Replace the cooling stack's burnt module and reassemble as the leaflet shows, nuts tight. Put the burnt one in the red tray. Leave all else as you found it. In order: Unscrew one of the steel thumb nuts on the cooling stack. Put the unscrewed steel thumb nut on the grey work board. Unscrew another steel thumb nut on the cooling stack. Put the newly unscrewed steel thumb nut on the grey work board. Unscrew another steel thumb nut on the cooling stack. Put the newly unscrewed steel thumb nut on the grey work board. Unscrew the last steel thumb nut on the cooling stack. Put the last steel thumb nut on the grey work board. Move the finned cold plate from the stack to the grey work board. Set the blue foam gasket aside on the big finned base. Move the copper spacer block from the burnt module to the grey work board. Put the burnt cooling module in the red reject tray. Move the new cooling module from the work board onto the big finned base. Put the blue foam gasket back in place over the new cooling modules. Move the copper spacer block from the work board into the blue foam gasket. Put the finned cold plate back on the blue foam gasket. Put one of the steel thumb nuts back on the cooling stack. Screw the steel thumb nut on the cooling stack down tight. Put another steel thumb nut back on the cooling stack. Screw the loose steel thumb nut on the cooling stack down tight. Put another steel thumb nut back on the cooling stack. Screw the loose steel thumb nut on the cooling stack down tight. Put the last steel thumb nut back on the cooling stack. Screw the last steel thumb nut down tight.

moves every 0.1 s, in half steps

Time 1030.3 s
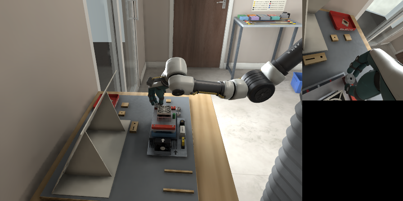C531 R505629452501600501436500577022t513528624i523565626m505565625r490543556l478542551e600598430

R504496499498390500500t501499500m501501500r500498504l500498504
R504496497498390500500t501500500r500499503l500499503
R502496498498390500500r500498506l501499504
R502496498498392500500r500499504
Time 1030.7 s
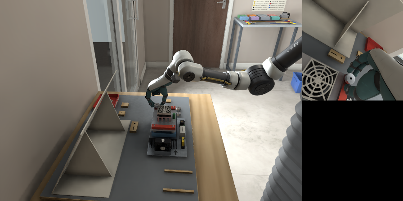C531 R505629452501600501400501509024t514527624i523566626m506566625r490542560l478541554e607599448

R502496498498396500500t501501500r500500504l501498504
R502496498498400500500r500500503
R502496500498404500500l500499503
R502494500498408500500r500500502
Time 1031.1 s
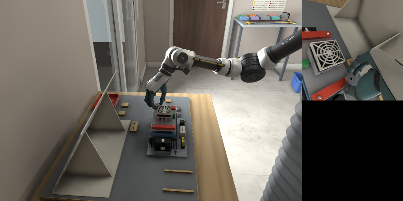C531 R505629452501600501419501441023t515528624i523566626m506566625r490541564l479539558e602590458

R502494498498412500500r500500502
R502494498498422500500
R501494496498450500500
R503494495500480500500
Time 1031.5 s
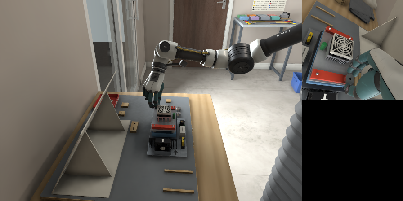C531 R505629452500600500458500409023t515528624i523566626m506566625r490541566l478539559e588579454

hold
hold
R504496499
hold
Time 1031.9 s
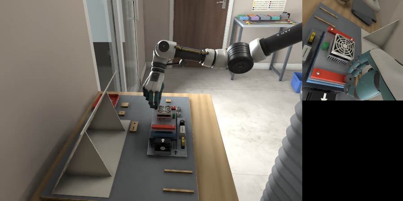C531 R505629452500600501462501408024t515527624i523566626m506566625r490541566l478539559e588579454

R502496498500502500500t500505500i501494500m500495500
R504496497500504500500
R504496499500504500500t500501500i500493500
R504496497498504500500t500499499i500495499m500495500
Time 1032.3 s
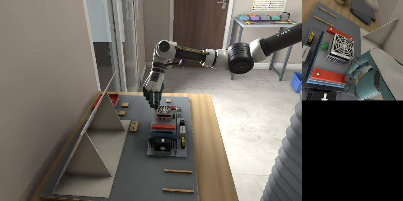C531 R505629452500600500460500409018t515528625i524561626m506561625r490541566l478539559e588580454

R504496497500506500500t501508498i499495498m500497499r500500499
R504498499500506500500t502521494i498491497m500493497r500500497l501500498
R504498501500520500500t504532488i497487495m500489494
R502496500500544500500t505533487i497485494m499487493r500500497l501501497
